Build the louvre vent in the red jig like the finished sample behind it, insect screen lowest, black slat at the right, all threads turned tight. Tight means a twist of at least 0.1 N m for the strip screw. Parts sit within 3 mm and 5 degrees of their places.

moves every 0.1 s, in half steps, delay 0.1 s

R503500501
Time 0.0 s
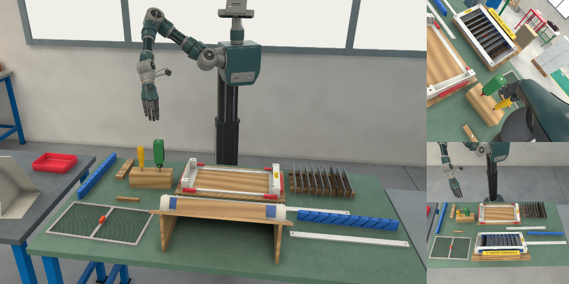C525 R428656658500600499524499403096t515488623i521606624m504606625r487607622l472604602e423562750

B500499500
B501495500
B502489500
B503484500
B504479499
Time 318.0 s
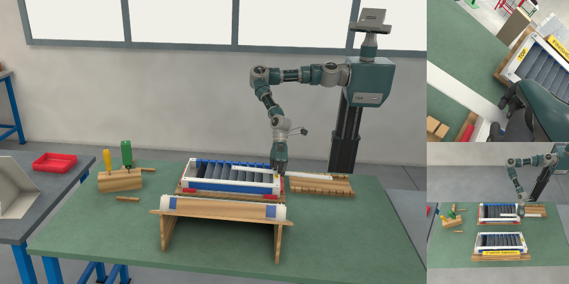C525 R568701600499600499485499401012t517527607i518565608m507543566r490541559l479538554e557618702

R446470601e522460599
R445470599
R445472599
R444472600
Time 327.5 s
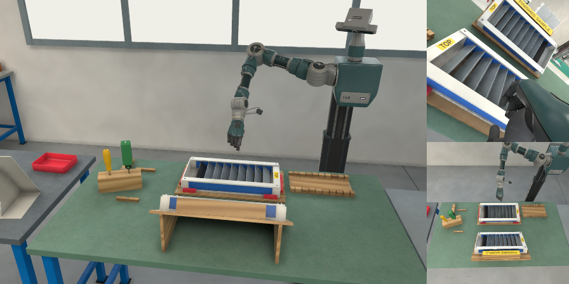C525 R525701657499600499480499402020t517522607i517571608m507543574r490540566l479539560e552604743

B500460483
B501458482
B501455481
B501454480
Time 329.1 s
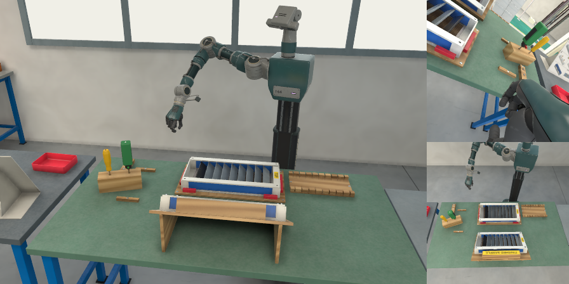C525 R445701711499600499458499409020t517522607i517571608m507543574r490540566l479539560e491603789

B501460483
B501464484
B501467486
B501470487
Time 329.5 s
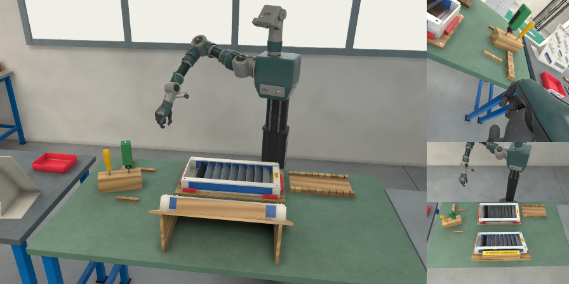C525 R430701725499600499454499411020t517522607i517571608m507543574r490540566l479539560e480603800

B500473489
B500477490
B500481492
B501485494
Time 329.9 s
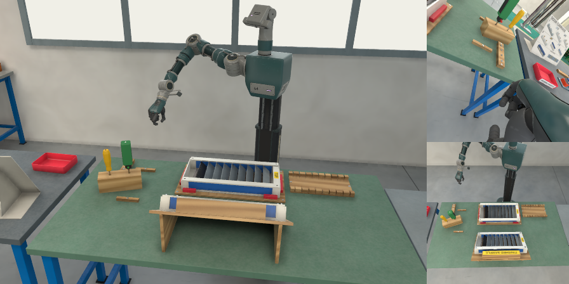C525 R420701735499600499451499413020t517522607i517571608m507543574r490540566l479539560e474603807

B501489496
B501494497
hold
hold
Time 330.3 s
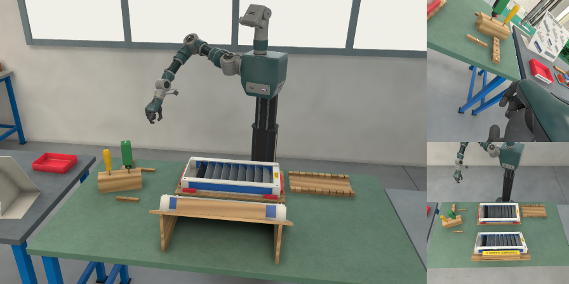C525 R417701738499600499450499413020t517522607i517571608m507543574r490540566l479539560e471603809

R502498493i500499500
R493504475500504500500t501505500i501495500
R484508451500508500500
R476514424500512500500t501504499i501495500
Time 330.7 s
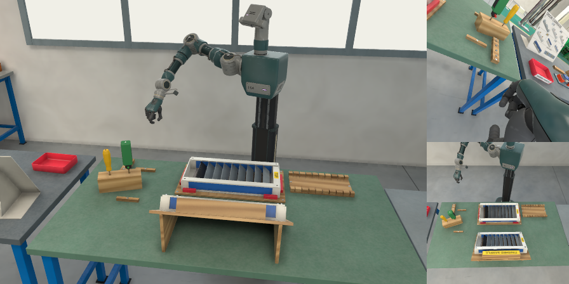C525 R416701735499600499448499414016t517525607i517569608m507543574r490540566l479539560e467603805

R471516406500514500500t500502499i500496500
R468516397500516500500
R465514396500516500500t500502500
R466514397500516500500t500499500i500499499
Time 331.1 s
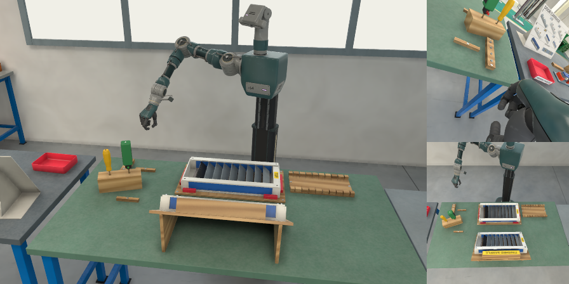C525 R409705716500600500440499420011t517528606i518564608m507543574r490540566l479539560e455611794

R466514397501518502500t500501499i501497498m500500499r500500499l500500499
R464514398501518502500t500501500i500499500m500500501r499500500l500499500
R464514398501516502500t500502500i500498500m499500500l500500499
R464516398500516500500i499502501m500500501r500500501l500500501
